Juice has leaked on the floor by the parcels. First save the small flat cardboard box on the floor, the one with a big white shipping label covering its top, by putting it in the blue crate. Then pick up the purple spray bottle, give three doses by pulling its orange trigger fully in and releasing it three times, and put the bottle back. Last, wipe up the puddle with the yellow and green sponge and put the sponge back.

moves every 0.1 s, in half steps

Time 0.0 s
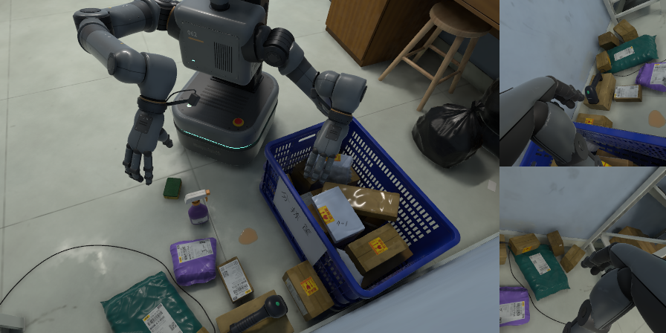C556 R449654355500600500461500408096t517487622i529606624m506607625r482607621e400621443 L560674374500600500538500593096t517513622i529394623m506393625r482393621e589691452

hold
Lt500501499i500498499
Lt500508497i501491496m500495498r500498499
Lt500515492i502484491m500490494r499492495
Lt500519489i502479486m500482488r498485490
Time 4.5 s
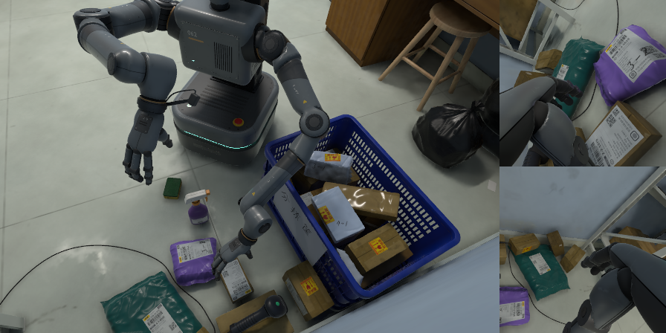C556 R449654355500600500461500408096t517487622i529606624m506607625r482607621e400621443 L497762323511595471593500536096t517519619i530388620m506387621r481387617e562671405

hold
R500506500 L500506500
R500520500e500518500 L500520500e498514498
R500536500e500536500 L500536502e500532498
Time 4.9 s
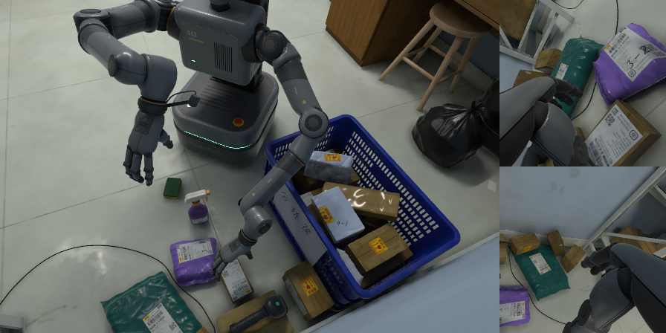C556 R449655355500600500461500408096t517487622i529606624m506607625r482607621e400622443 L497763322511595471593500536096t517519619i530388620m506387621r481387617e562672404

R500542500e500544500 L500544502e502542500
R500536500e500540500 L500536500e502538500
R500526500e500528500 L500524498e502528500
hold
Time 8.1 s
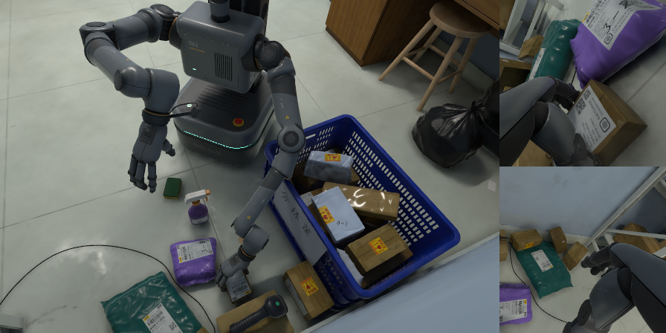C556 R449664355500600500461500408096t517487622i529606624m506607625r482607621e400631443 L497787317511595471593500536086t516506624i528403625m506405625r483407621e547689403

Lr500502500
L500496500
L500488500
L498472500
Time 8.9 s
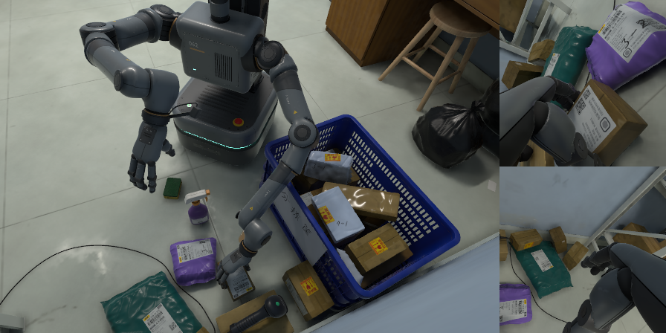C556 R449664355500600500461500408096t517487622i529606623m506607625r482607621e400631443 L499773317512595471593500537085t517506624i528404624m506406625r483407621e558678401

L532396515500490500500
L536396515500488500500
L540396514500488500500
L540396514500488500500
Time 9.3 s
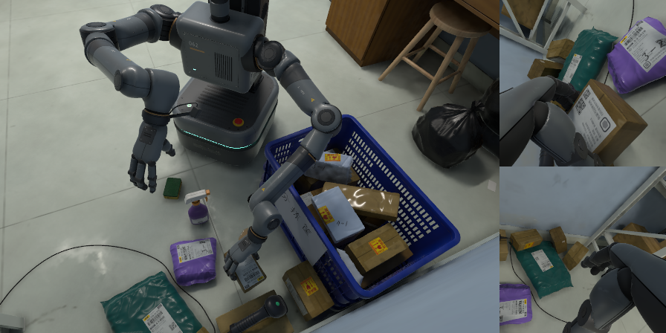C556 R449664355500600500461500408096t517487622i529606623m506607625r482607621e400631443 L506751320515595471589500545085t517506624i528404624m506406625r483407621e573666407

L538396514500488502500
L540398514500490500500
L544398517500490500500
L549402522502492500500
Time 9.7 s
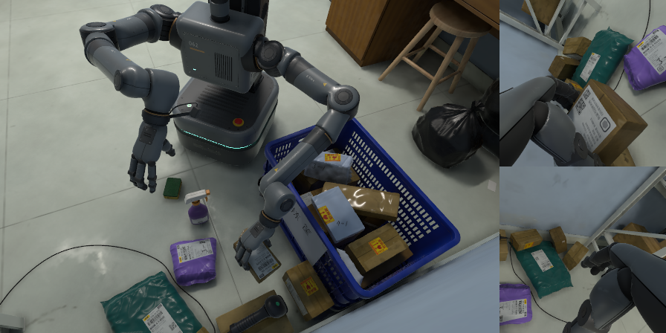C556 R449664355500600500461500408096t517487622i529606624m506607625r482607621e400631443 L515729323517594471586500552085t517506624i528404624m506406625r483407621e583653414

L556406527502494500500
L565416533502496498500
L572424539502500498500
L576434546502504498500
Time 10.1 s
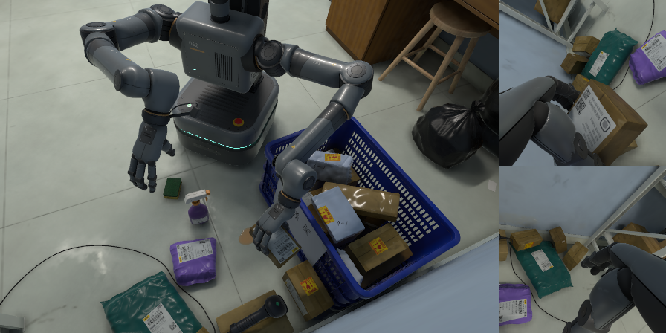C556 R449664355500600500461500408096t517487622i529606623m506607625r482607621e400631443 L529712330519594473584499554085t517506624i528404624m506406625r483407621e591640426

L584446551503508496500
L587460556503510496500t501481503i500512501r500503500
L590472559505514497500
L592482561505516497500
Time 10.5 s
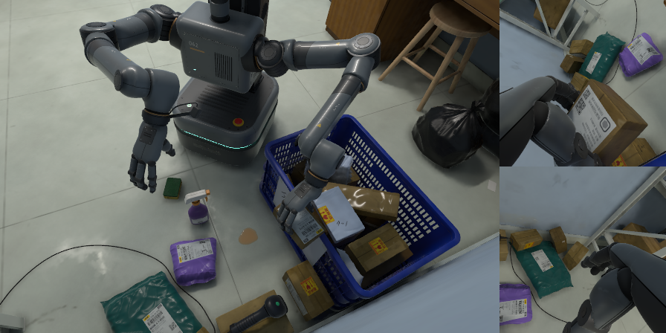C556 R449664355500600500461500408096t517487622i529606623m506607625r482607621e400631443 L547703342519594473588496547085t517507624i528404624m506406625r483407621e595629443

L591490563505518497500e509478567
L589496563505518497500
L590500561505518497500
L588506558505518497500
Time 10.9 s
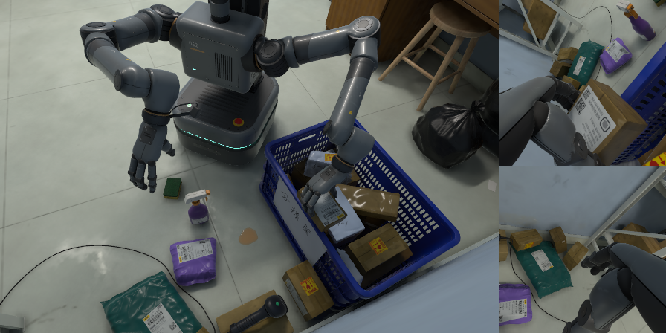C556 R449664355500600500461500408096t517487622i529606624m506607625r482607621e400631443 L564702354518595473593493536085t517507624i528404624m506406625r483407621e596625457

L583514553505516497500t501482503i500512501r499503500
L575530546505514497500i500512501r499503500
L563546531502510498500i500512502r499503500
L548558516502506498500i500511502r499503501
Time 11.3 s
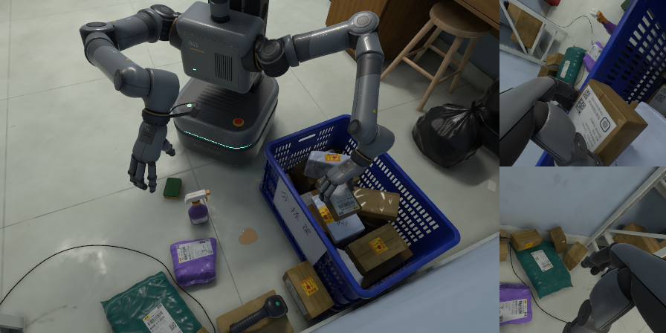C556 R449664355500600500461500408096t517487622i529606624m506607625r482607621e400631443 L582709365516595474596491525086t517507624i528404624m506406625r483408621e597626462

L532566504i500512502r499503501
L519566496t500482503i500512501r499502500
L515560495500500498500i500512501r499501500
L509540496i500512501r499501500
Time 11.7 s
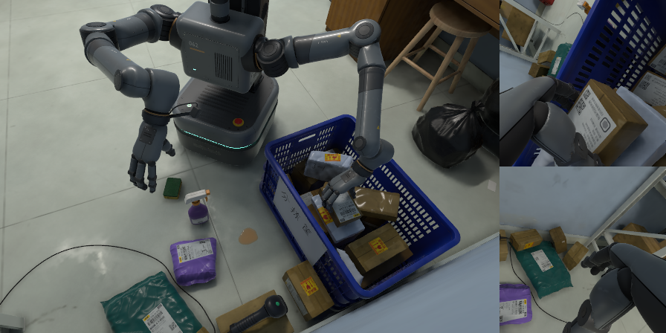C556 R449664355500600500461500408096t517487622i529606624m506607625r482607621e400631443 L587723365516595474597490523086t516507623i528404624m506406625r483407621e598628456

L504516499i500511501r499502500
Li500511501r499502500
Li501511501r499502500
Li501511501r499502500
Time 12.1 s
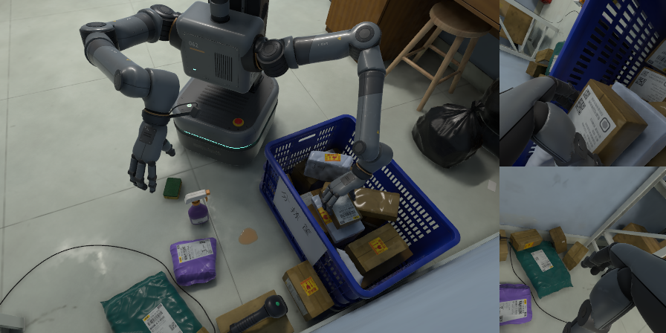C556 R449664355500600500461500408096t517487622i529606624m506607625r482607621e400631443 L588725365516595474597490523086t516507623i528404624m506406625r483407621e598629454

Lt501482503i501511501r499502500
L500500500i501511502r499502500
L500504500i501511502r499502500
L500508500t501481503i501512501r499502500
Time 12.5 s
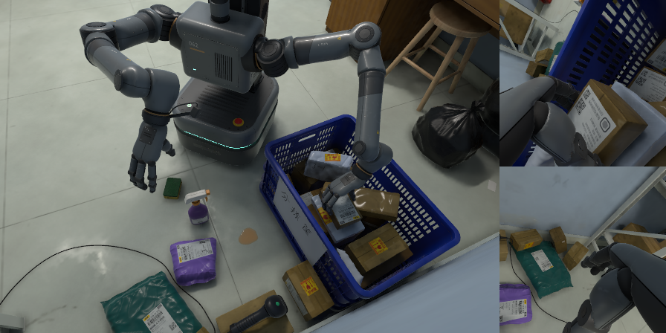C556 R449664355500600500461500408096t517487622i529606624m506607625r482607621e400631443 L588725365516595474597490523086t516507623i528404624m506406625r483407621e598629454

L500510500t501482503i501512501r499502500
L498510500i501512501r499502500
L498508500i501511501m499506500r499502500
L500508500i501511501m499506500r499502500
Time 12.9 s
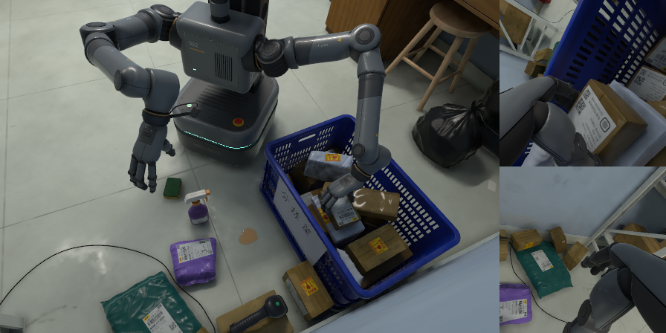C556 R449664355500600500461500408096t517487622i529606623m506607625r482607621e400631443 L588728365516595474597490523086t516507623i528404624m506406625r483407621e598630453

L502510500i501511501m499506500r499502500
L500512500i501511502m499506500r499502500
L500498500i501511502m499506500r499503500
Li501511501m499506500r499503501
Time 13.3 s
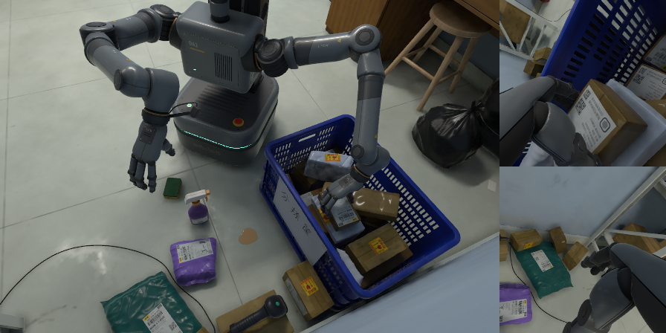C556 R449664355500600500461500408096t517487622i529606624m506607625r482607621e400631443 L588729365517595474597489524086t516507624i528404624m506406625r483407621e598630452

Li501512501m499506500r499503501
Lt502482503i501511501m499506500r499502500
Li501511501m499506500r499501500
Li501511501m499506500r499501500
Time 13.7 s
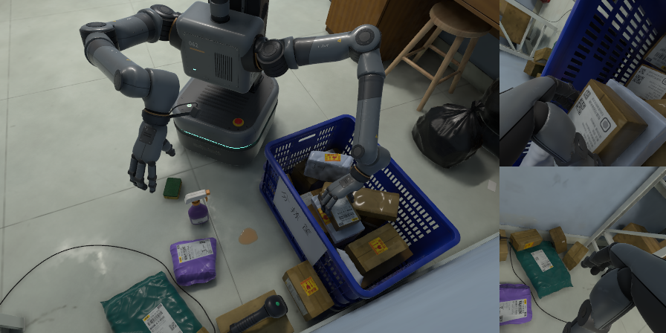C556 R449664355500600500461500408096t517487622i529606623m506607625r482607621e400631443 L588729364516595474597490523086t517507624i528404624m506406625r483407621e598630452

L500500502t501484503i501510501m499505500r499502500
Lt500493502i500505501m500502500r499501500
Lt500501500i500500501m500499500r500499500
Li500499500
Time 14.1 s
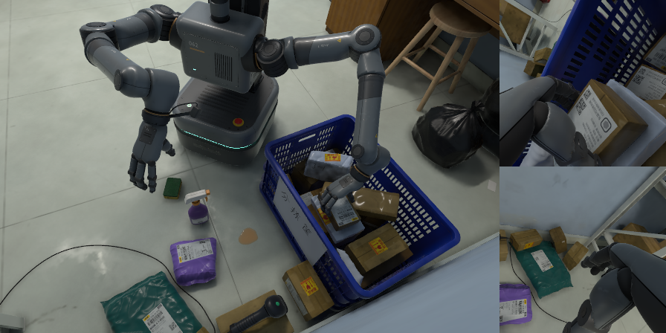C556 R449664355500600500461500408096t517487622i529606623m506607625r482607621e400631443 L588729365516595474597490523090t516510623i528403624m506405625r483407621e598630452

Lt500499500i500499500m500499500r500498500
Lt500499500i500499500m500498500r500498500
Lt500502499i500497500m500496500r500496500
Lt501509496i501490498m500488499r499487499
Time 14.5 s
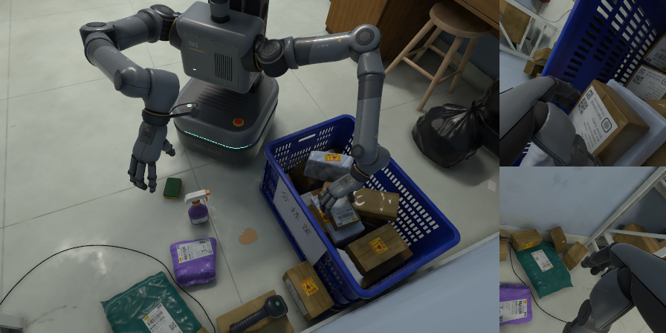C556 R449664355500600500461500408096t517487622i529606624m506607625r482607621e400631443 L588729365516595474597490523093t516510622i529399624m506402625r483404621e598630452

Lt501507497i501489497m500489499r499487499
Lt500503499i501495499
Lt500499501
Lt500498501i500502501
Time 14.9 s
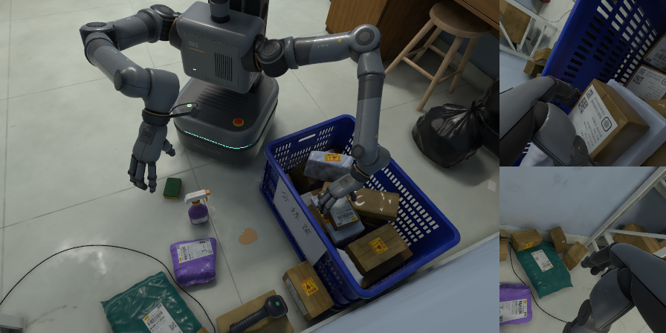C556 R449664355500600500461500408096t517487622i529606624m506607625r482607621e400631443 L588729365516595474597490523096t517517620i529391622m506391624r482391620e598630452

hold
hold
R500504500 L500496500
R500526500495500497500t500502501i500499500m500499500r500498500 L500472500t500504497i501495497m500496497r500496497
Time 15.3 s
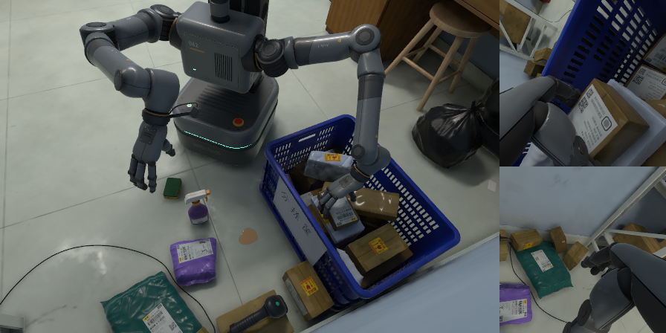C556 R449664355500600500461500408096t517487622i529606623m506607625r482607621e400631443 L588729365516595474597490523096t517515621i529392623m506391624r482391620e598630452

R498554502487500493500t500508502i500495501m500497500 L498444500i501495497
R496584501482502490500t500503501i500499501m500498500 L494416499t500503498
R496602501478502489500t500499500 L488402498502500502500i501495498
R495612503476500487500 L464406489505498505500m500499500
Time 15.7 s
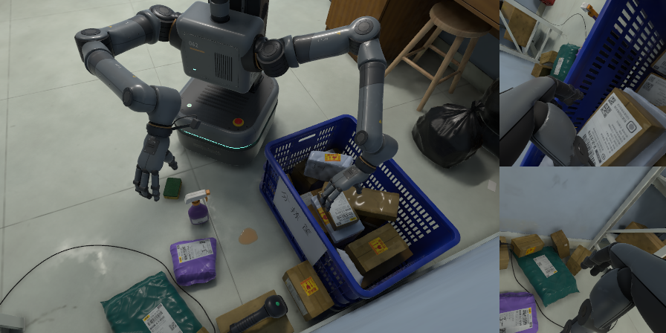C556 R449680355506599487460491409096t517491623i529604624m506605625r482605621e392639446 L587713364516595474597490523096t517519618i530390622m506387621r481387617e597627459

R492614509478500485500 L437420477509496508500
R491612516483498482500 L415442469511494508500i500499499
R487608526486494479500 L403458464511494508500
R481606535488490477500 L397466463513494509500i500499499
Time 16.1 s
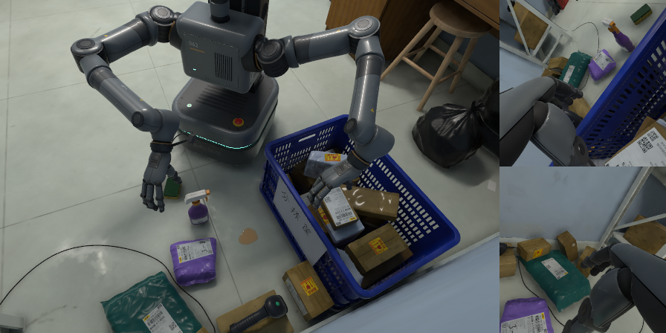C556 R448704357519595474460483410096t517489623i529604624m506605625r482605621e382651451 L570699359513598482596493527096t517518618i530389621m506387621r481387617e597626456

R479604543493488476500 L397468463512494511500
R478602549497486475500 L399466463510494510500
R475598552499484473500 L397466465510494510500
R472594558502480472500 L394470469509494508500
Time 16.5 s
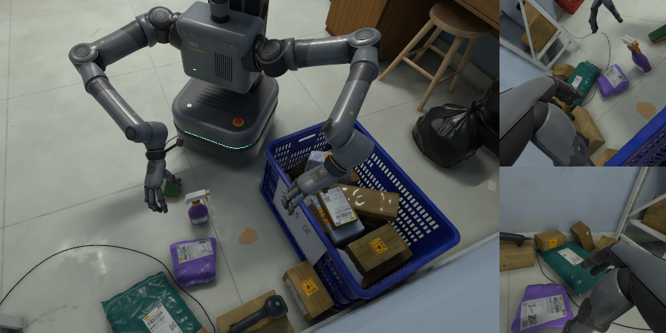C556 R443726367538589474467486406096t517489623i529604624m506605625r482605621e372663463 L548692352507599491595496531096t517518618i530390622m506387621r481387617e595629444

R472592560504480470500 L395476475507494507500
R471594562504478470500 L392482480503496507500
R473592562504478470500 L391486486499496506500
R474584556503482474500 L397492494495498505500
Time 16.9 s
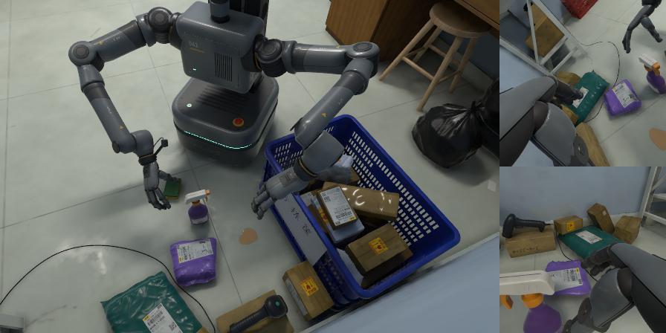C556 R439746381560579485481495402096t517489623i529604624m506605625r482605621e366667472 L525688347503600494594499534096t517518618i530390622m506387621r481387617e592632433

R472574547503484476500 L404496501493498505500
R475564542504484480500e526472454 L403500505491498504500
R478552536503486484500e517502475 L396504510487498504500
R491536527502492488500e511512488 L391510515484500501500e479512463
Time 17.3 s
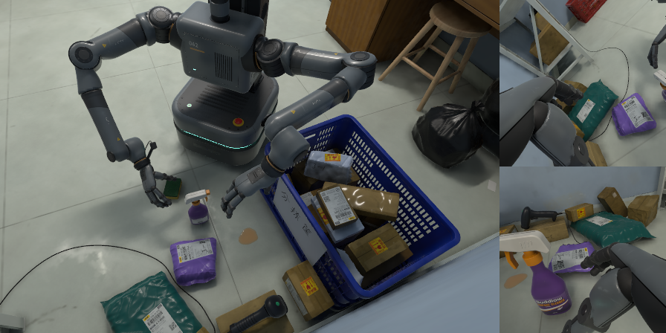C556 R434760391572569493492499400096t517489623i529604624m506605625r482605621e370662465 L504687348501599487593503536096t517518618i530390622m506387621r481387617e589635426

R496516511e505506493 L390516521482500498500e475512460
Re503500496 L391520527480500500500
L394524532476502499500
L395530536474502497500
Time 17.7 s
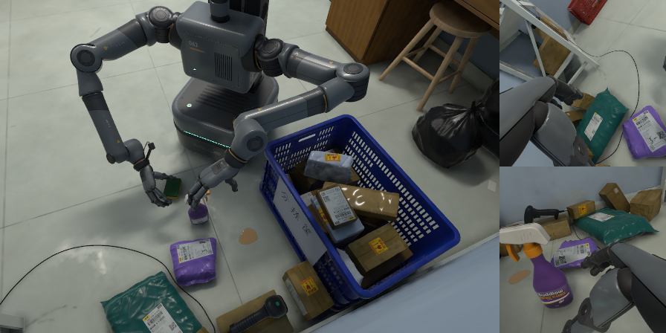C556 R434762393574567494493500400096t517489623i529604624m506605625r482605621e371663464 L480691353502596472593508534096t517518618i530390622m506387621r481387617e582639416

L396534538472502496500
L396534538472502496500
L398532539470504496500
L396532540470504496500e417560445
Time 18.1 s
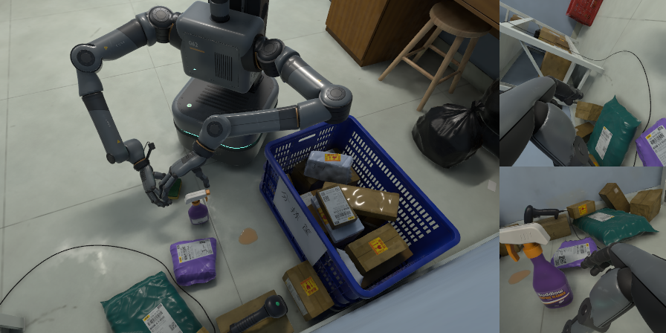C556 R434762393574567494493500400096t517489623i529604624m506605625r482605621e371663464 L458697361503589454594513531096t517518618i530390622m506387621r481387617e570650404

L396532540470502498500e404556450
L398532539470502498500
L400532539470502496500
L414528534474502497500
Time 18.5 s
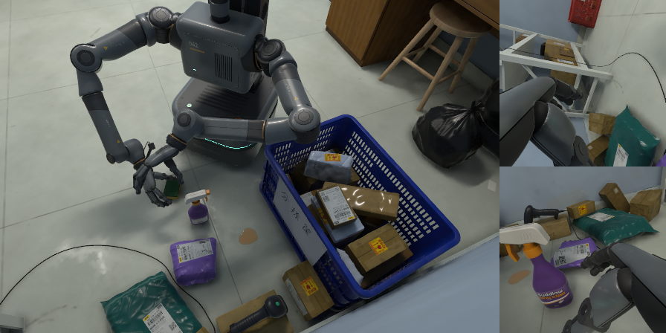C556 R434762392574567494493500400096t517489623i529604624m506605625r482605621e371663464 L439703368504578438595517528096t517518618i530390622m506387621r481387617e548663395

L431520527480504498500
L458512516488502498500
L482504507
hold
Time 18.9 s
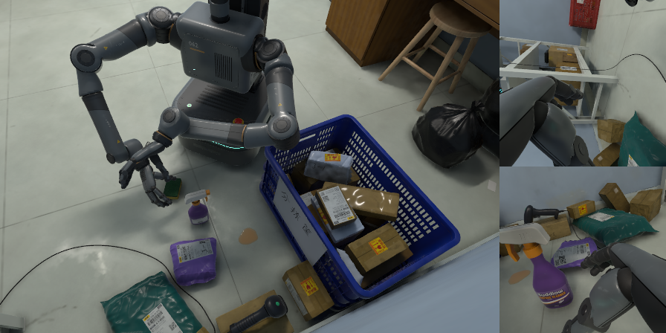C556 R434762392574567494493500400096t517489623i529604624m506605625r482605621e371663464 L427706373505570429595519525096t517518618i530390622m506387621r481387617e536667393

hold
R500500498500498498500t500502501i500499501
R503506486500498492500t500506501i499492501m500495500r500495500
R506512469499496484500i499493501
